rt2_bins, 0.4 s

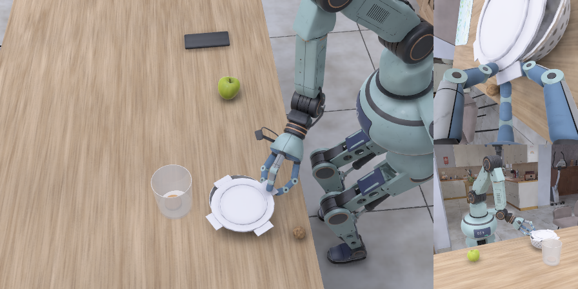R 371 305 833, 47 72 -51, -28 -42 -86, 23, tips 0 -20 146, 17 9 146, -17 10 146. Camera 538 1136 2040, -2 -64 -77, -100 8 -4

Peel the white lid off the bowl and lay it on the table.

0 128 128 128 128 128 128 230 128 134 128 122 125 128 133 125 128
